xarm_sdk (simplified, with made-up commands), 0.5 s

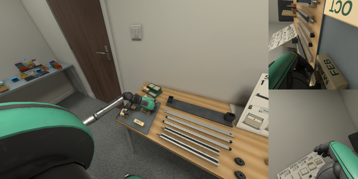R 268 -456 376, 83 50 -24, 56 -74 39, 96, tips 15 -12 123, 21 106 124, 4 106 125, -13 107 122, -28 104 102. L 537 230 26, 71 -2 -70, 3 100 0, 9, tips 15 -30 124, 15 -64 125, 6 -44 73, -10 -40 65, -21 -39 59. Base. Head 36 32. Camera 140 53 532, 60 50 -63, 58 -81 -9
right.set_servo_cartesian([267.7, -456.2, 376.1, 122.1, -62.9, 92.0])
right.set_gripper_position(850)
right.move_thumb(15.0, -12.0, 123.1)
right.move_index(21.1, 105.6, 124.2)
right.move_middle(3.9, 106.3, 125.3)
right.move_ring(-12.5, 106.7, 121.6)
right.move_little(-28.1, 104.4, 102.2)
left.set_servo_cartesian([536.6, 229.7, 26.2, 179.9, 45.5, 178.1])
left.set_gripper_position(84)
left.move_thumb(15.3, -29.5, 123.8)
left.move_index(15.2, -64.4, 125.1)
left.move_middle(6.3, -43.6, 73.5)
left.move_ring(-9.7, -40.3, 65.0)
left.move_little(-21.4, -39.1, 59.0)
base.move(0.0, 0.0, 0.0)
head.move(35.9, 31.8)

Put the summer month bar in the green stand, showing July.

right.set_servo_cartesian([267.7, -456.3, 376.1, 122.1, -62.9, 92.0])
left.set_servo_cartesian([536.2, 231.9, 87.4, 181.7, 44.6, 180.4])
left.set_gripper_position(0)
left.move_thumb(16.4, -44.0, 120.0)
left.move_index(17.5, -51.4, 121.5)
left.move_middle(6.3, -43.7, 67.7)
left.move_ring(-9.6, -40.2, 59.1)
left.move_little(-20.0, -39.1, 54.7)
